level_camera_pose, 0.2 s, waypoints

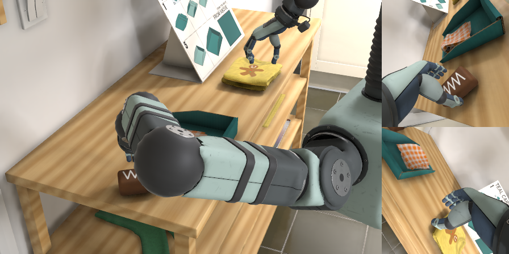R 185 555 1216, 0 100 -1, -99 0 16, 46, tips 13 10 105, 18 69 105, 3 69 105, -10 69 102. L -120 650 862, -1 100 0, 20 0 -98, 72, tips 13 3 104, 18 -81 106, 3 -81 105, -11 -82 102. Base. Camera 1502, -1 53 85, 100 2 0
R546639554500600499401500516046t500500500i500500500m500500500r500500500 L470663465499600500520500402072t500500500i500500500m500500500r500500500 B500500500

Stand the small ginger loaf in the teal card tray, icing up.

Rt500500499i500501500m500501500 L470668465499600500520501402072t500501500r501500500
